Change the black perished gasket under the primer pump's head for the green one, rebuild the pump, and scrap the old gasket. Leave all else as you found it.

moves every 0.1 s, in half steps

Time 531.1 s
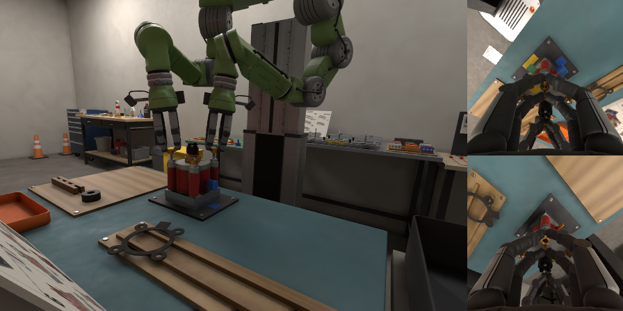C511 R461525401513599503480500598000t518494647i518508647m482507646r482493646e473470474 L490525407487599498519500402000t519506646i518493646m482492646r482507647e561485448

R502508501 L500508500
R501510503 L499510502
R501512503t500514493i500479489m500482491r500518491 L501510503
R500510500t500515492i500478488m500481490r500519490 L502508501
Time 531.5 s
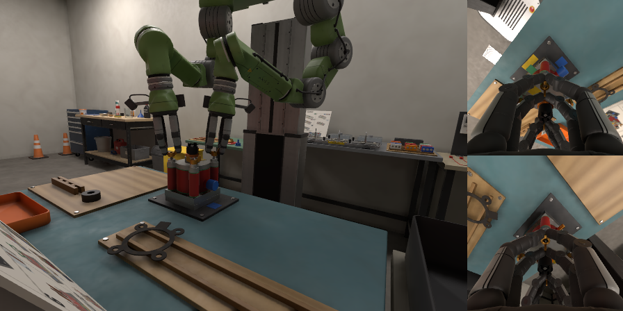C511 R461527401514599503480500598000t518494647i518508647m482507646r482493646e473470474 L490527407487599498519500402000t519506646i518493646m482493646r482506646e561486449

R500506500 L502506501
Ri500476487m500480489r500520489
Rt500516491i500474485m500477487r500522488 L502502501
hold
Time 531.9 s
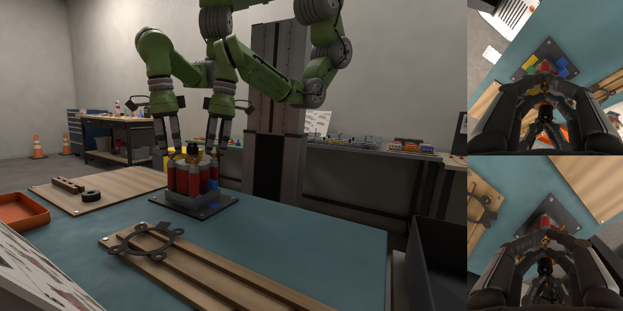C511 R462528401514599503480500598000t518494646i518508646m482507646r482493646e473471474 L490528407486599498519500402000t519506646i518493646m482492646r482506646e561486449

Ri500475486
R502500501 L502494501
hold
hold
hold
